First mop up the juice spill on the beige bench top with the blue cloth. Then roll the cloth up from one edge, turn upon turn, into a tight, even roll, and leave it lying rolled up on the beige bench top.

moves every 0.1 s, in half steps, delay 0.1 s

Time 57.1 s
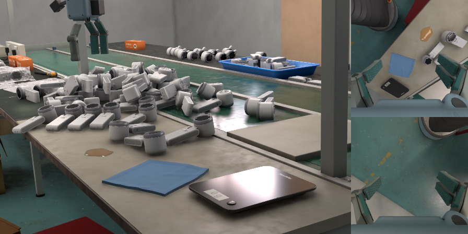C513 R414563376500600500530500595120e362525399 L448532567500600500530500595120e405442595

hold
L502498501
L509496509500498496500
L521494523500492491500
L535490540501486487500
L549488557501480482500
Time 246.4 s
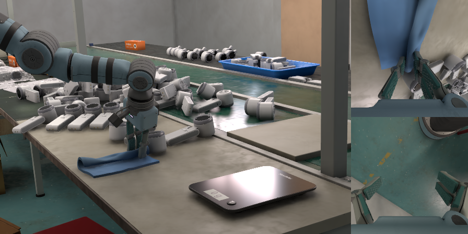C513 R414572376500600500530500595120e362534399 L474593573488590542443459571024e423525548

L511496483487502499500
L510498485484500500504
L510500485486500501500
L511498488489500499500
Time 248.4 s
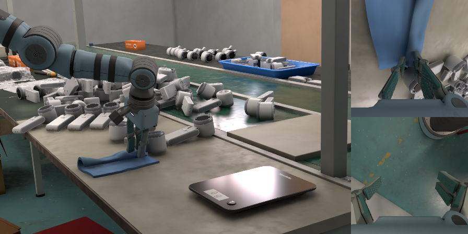C513 R415572376500600500530500595120e362534399 L474592574485590542444457571019e425522548

hold
hold
L498502503502500501494
L496504503506500501491
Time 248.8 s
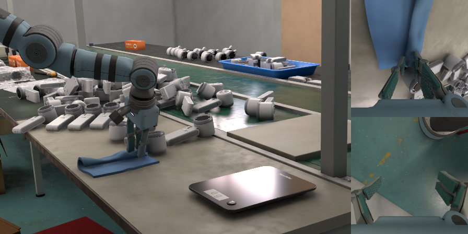C513 R415572376500600500530500595120e362534399 L473593575485589542444457571018e425522548

L495504504
L495502504503498499497
L497502505
L497500505
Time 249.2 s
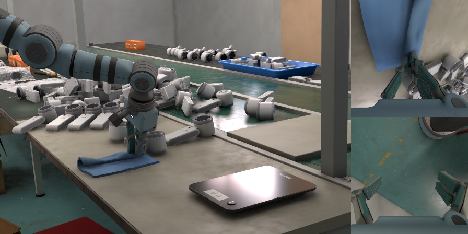C513 R414572376500600500530500595120e362534399 L473593576484588544444455569005e425522548

L497492505497502501500
L497486505495502502500
L495482509493500501500
L491484511493500501500
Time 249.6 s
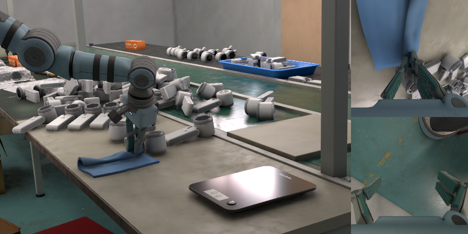C513 R415572376500600500530500595120e362534399 L472591577484590542444457571005e423525551

L490490515
L490494515
L492498510
hold
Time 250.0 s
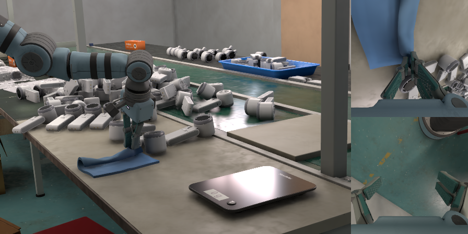C513 R415572376500600500530500595120e362534399 L470589579484590540445458572005e420527554

hold
hold
L500502496501500503500
L503506490503500502500
L505510487506500501500
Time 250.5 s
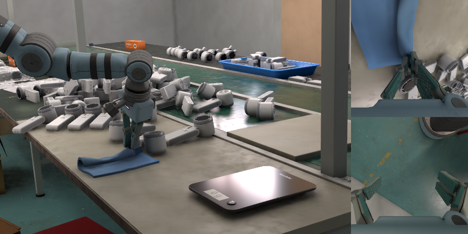C513 R414572376500600500530500595120e362534399 L470590578483590541445457571005e421526553

L505512487
L504512489504500500500
L503512490
hold
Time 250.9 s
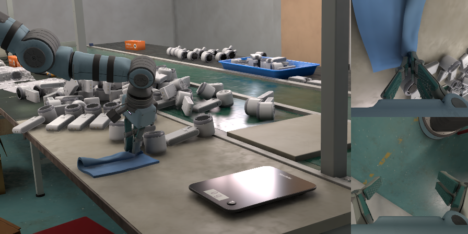C513 R415572376500600500530500595120e362534399 L471593576482588544445454570005e424523549

L501502498
hold
hold
L503500495494500494510
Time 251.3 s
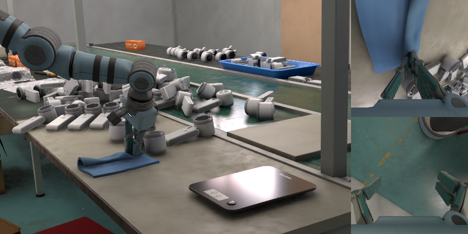C513 R415572376500600500530500595120e362534399 L471593576483588544445455570005e424523548

L505500491490500492514
L506498490491500495500
L506498490497500498508
L510496487496502500500
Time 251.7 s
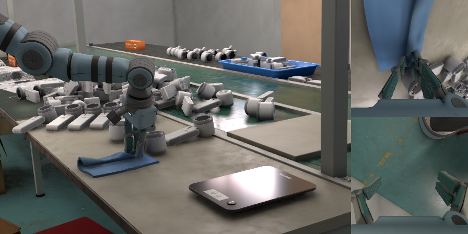C513 R414572376500600500530500595120e362534399 L473593573486591539443460572025e422525550

L511496483493502501504
L511496481493500501500
L511498481491500500504
L511498481492500498500
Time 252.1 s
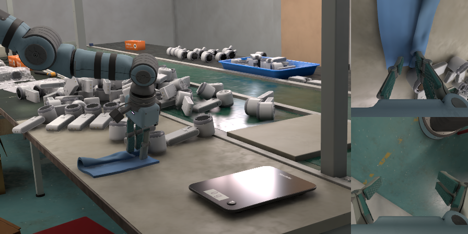C513 R415572376500600500530500595120e362534399 L475592570486593535444463574034e425522548

L510498483495500497500
hold
L502500497
hold
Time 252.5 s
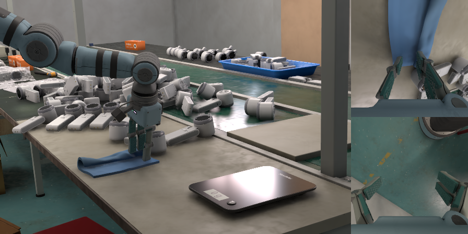C513 R415572376500600500530500595120e362534399 L476592568487594533444466575034e426521547

hold
L493498508488506493488
L488494514475512488476
L482494520468512484500
L484496521465508485482
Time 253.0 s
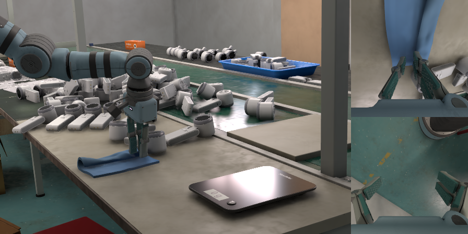C513 R415572376500600500530500595120e362534399 L474591570496598520446481582010e417529558

L484498521466504483500
L485498519469502485500
L485500515
L485500515497500501500
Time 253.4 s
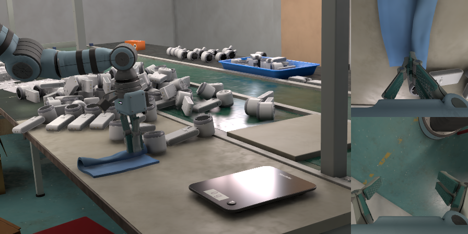C513 R414572376500600500530500595120e362534399 L471591574506600501447502585000e408531572

L486500513510500508500
L489500512514500508500
L494500506510500506500
L496500503
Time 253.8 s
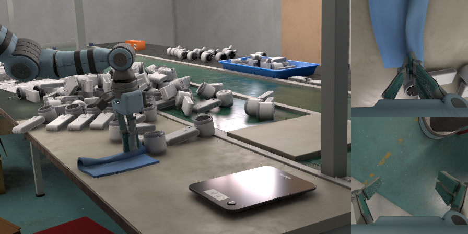C513 R415572376500600500530500595120e362534399 L469591576501600509447493585000e408532571

hold
hold
L500484500500500500514
L497470498498500499540
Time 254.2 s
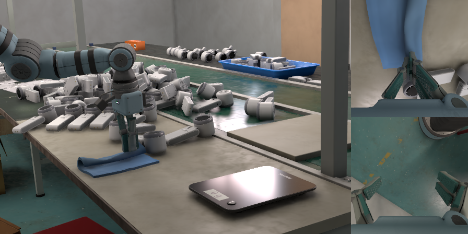C513 R415572376500600500530500595120e362534399 L469590576501600509447493585000e408531571

L483468486495502502540
L465476472489504503540
L454496463489504503540
L450518466489504503523
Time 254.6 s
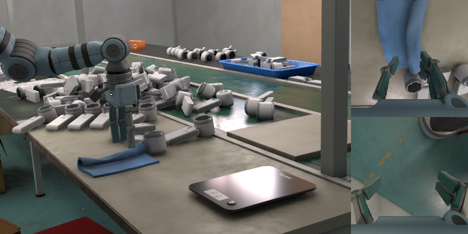C513 R414572376500600500530500595120e362534399 L462586570501600503449498586076e403533575

L467540477
L485552490
L499546497
L500534500
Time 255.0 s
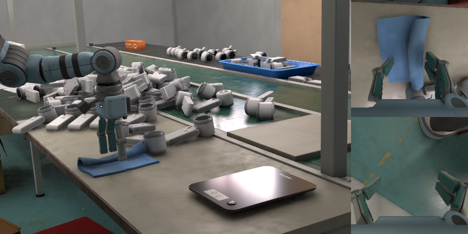C513 R415572376500600500530500595120e362534399 L459594568499600501450499587076e400536574

L500516500
hold
hold
hold
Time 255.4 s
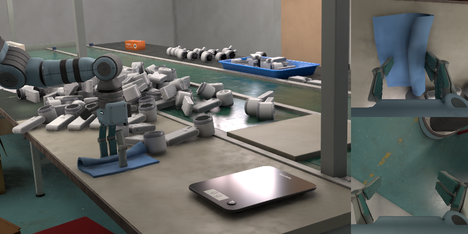C513 R414572376500600500530500595120e362534399 L459596568500600501450499587076e400536573

L502500497502500501492
L504498493503500502490
L505496491507500504490
L504496493512500507490
L505496491516500509500
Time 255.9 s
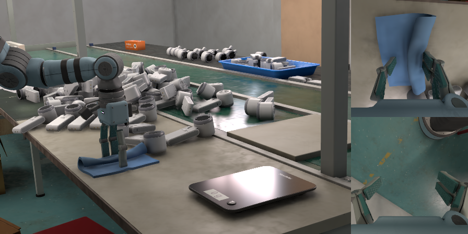C513 R414572376500600500530500595120e362534399 L460595566498600505450495586057e402537570

L505496491517500510490
L504494489517500510500
L504494489519500511493
L506496490519500511500
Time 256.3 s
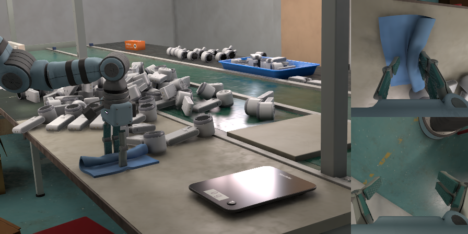C513 R414572376500600500530500595120e362534399 L461594564491598517451481585042e407537561

L506496490519500511496
L506496490516500509500
L505498491514500508500
L503498495509500505500
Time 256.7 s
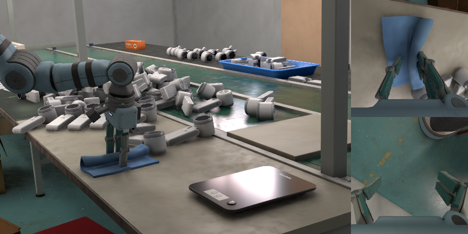C513 R415572376500600500530500595120e362534399 L462593563485595527452469582038e412536553

hold
hold
hold
hold
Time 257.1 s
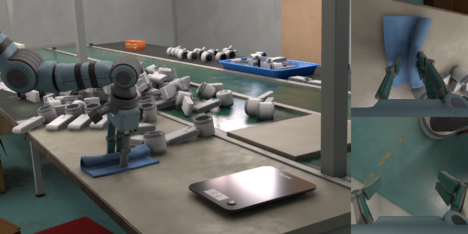C513 R414572376500600500530500595120e362534399 L463593562483594529453466582038e412535552

L502500497505500503497
L504500493510500506500
L506498490514500508500
L505496491512500507500
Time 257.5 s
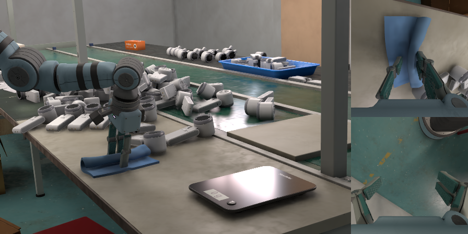C513 R414572376500600500530500595120e362534399 L463593561480592535454460579035e415533547

L503486495
L502476501500500500509
L507474513492498493500
L512478523483496486516
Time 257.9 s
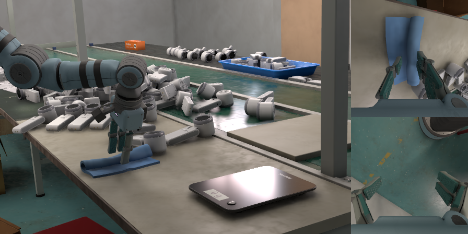C513 R415572376500600500530500595120e362534399 L464589561480591535454460579044e416533548

L515482527478494481500
L518482529478492481513
L519490531480492482500
L519498536479492484516
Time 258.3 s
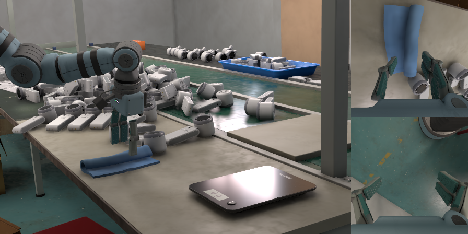C513 R415572376500600500530500595120e362534399 L468586568493598519445480581067e413533560

L518502537477492483500
L517502535479492484500
L512500523488494489500
hold
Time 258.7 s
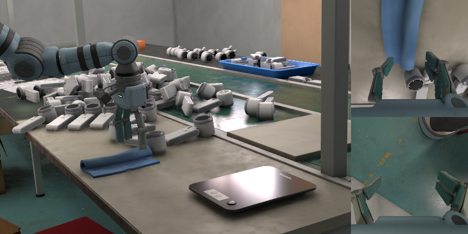C513 R414572376500600500530500595120e362534399 L471586574501600507440495580076e411530570

hold
hold
L507514499496510495484
L513530501490518492480
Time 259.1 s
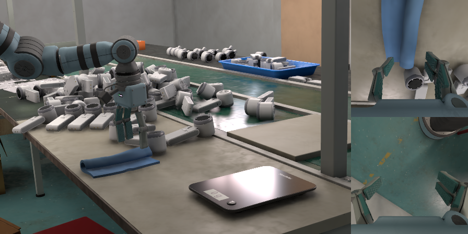C513 R415572376500600500530500595120e362534399 L472588573503600505443497582073e410530570

L511540501491516495500
L503538502497506498478
L498524503
L495506504501500498488
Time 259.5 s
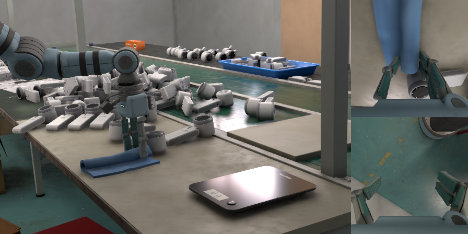C513 R415572376500600500530500595120e362534399 L473594574504600502447500585045e411530569

L494498506
L495498504500500500492
L495500504
L494500503500500500494
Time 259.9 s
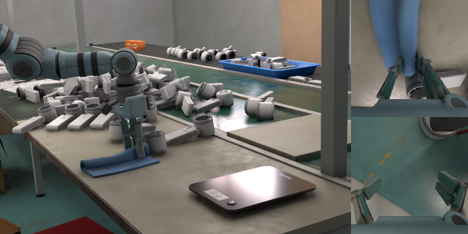C513 R414572376500600500530500595120e362534399 L472594575505600502447500585029e410531570

L493500505
L494500506
hold
hold
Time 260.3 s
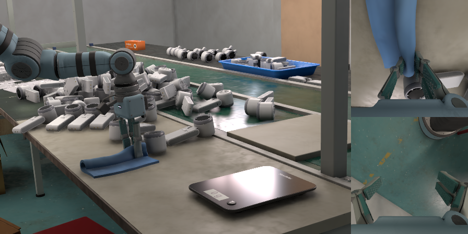C513 R414572376500600500530500595120e362534399 L471594576505600503447501585023e408531572

hold
L504500493500500500517
L508500486500500500535
L507500483497500498500
L507502483495500497531
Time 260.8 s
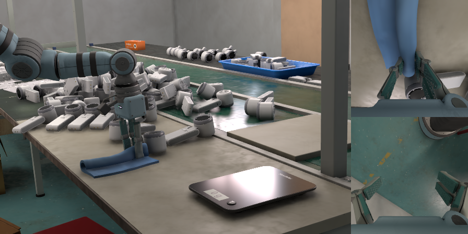C513 R415572376500600500530500595120e362534399 L472594574505600502447501585040e409531570

L507508488502500501500
L506510490509500505495
L505506491509500505500
L505500491507500504490
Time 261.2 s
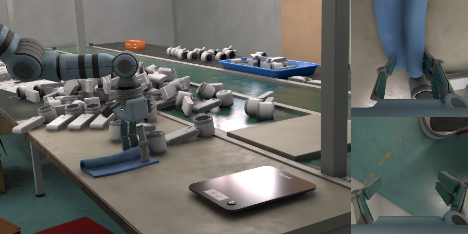C513 R414572376500600500530500595120e362534399 L473595572504600504447498585060e412531566

L504498493509500505500
L504498493512498507493
L505496491517498507500
L505496491520498509493
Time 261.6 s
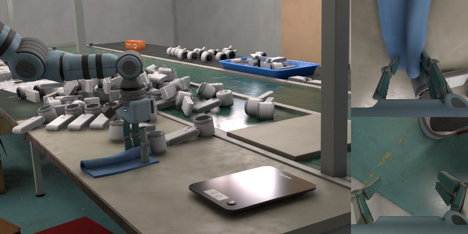C513 R414572376500600500530500595120e362534399 L474594570500599511447491584046e415530561

L506496490523498508500
L506496490525498509495
L507496488526498507500
L506498490525498505500
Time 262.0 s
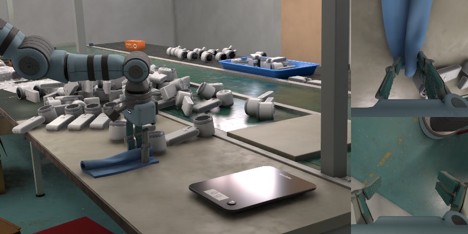C513 R414572376500600500530500595120e362534399 L476594568494596526447475581034e421527551

L504498493517498503500
hold
hold
hold
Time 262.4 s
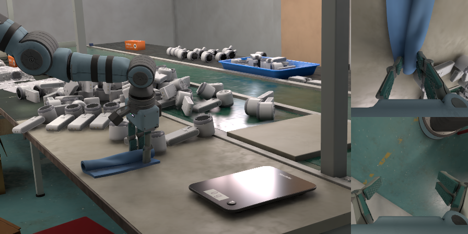C513 R414572376500600500530500595120e362534399 L476593567491593535447466577034e423525547

hold
L504500497509500505497
L505496496514498508500
L503484495510500506500
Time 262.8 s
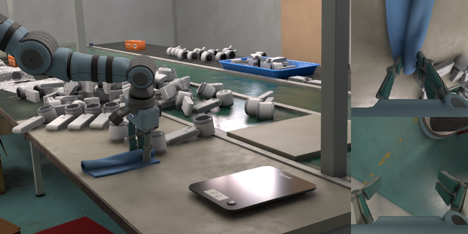C513 R414572376500600500530500595120e362534399 L477593566489592538447462576032e427520544

L499474497503500502513
L482474492489502499500
L463476484479506497523
L452480480474510497500
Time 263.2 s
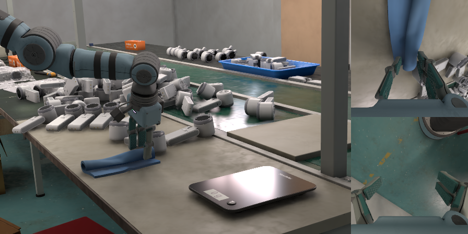C513 R415572376500600500530500595120e362534399 L475588565489592537448463577047e419529548

L447482480472510496515
L439490478472512496500
L429498479471512498514
L426504482471512498500
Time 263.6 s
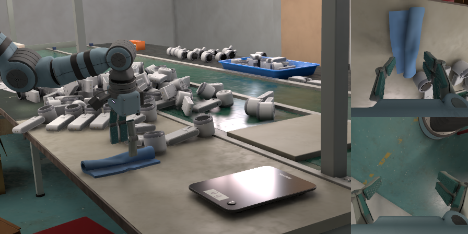C513 R415572376500600500530500595120e362534399 L462585560497598517454483587075e405538561

L426504484473512499500
L451502489481508501500
L478500495
hold
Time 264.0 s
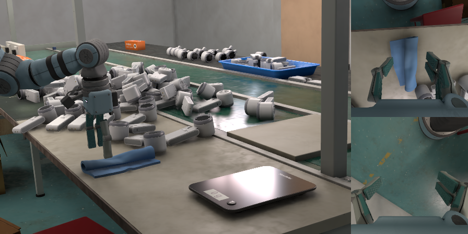C513 R414572376500600500530500595120e362534399 L452586557499600505459495591078e396540571

hold
L518508505497494498485
L532518513494488494500
L524532511494488494500
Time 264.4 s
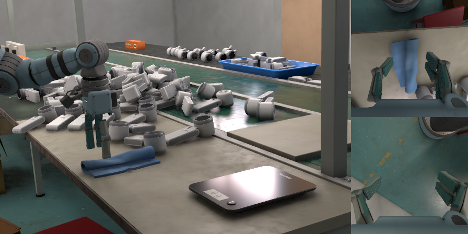C513 R414572376500600500530500595120e362534399 L455587558500600503455497589064e397539571

L510540503
L501538498
L499530497501502498492
L500514496503500499500
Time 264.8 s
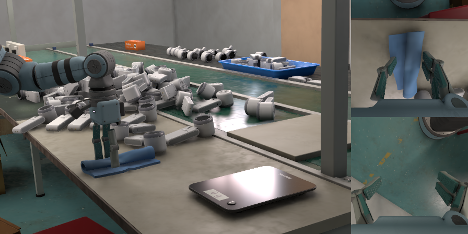C513 R415572376500600500530500595120e362534399 L456595559501600502453499588056e397540570

L502504492504500500494
L505500491509500505500
L505496491514500508493
L506496490517500510500
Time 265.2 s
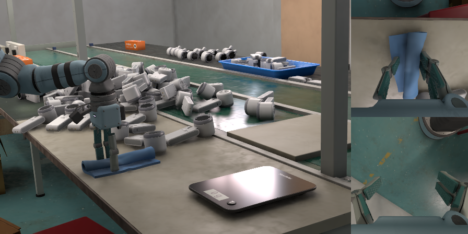C513 R414572376500600500530500595120e362534399 L457595557499600505453495588047e399541565

L506496490522500510493
L507496488524500511500
L505496487525500512495
L505496487524500514500
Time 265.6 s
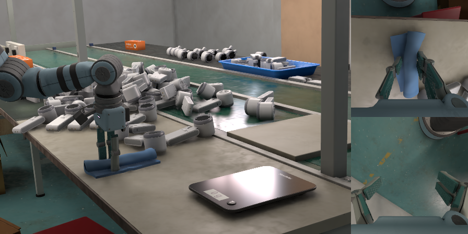C513 R414572376500600500530500595120e362534399 L458594555492598520454479586034e405541553

L504496489523500513500
L503496490515500506500
hold
L500500500502500501500
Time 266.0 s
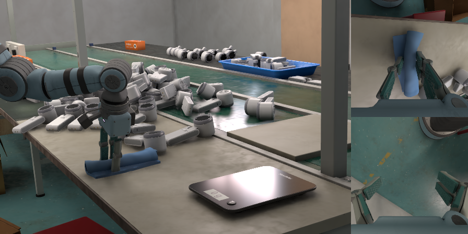C513 R415572376500600500530500595120e362534399 L459593553485594532456465582031e408539546

hold
hold
hold
L501498498491500495504
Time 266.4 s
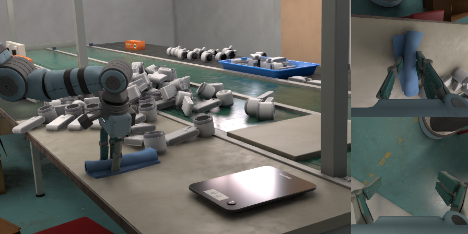C513 R414572376500600500530500595120e362534399 L459593553485593532456464582031e409539546

L503494495484500491513
L506494490483500490500
L509496484488500493503
L511496481490500494500
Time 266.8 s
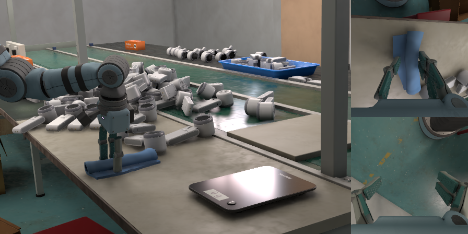C513 R414572376500600500530500595120e362534399 L460592551490597523454475586048e407540550

L511494481487500495500
L509494480483500493500
L511494481483500490500
L509496480481500489500
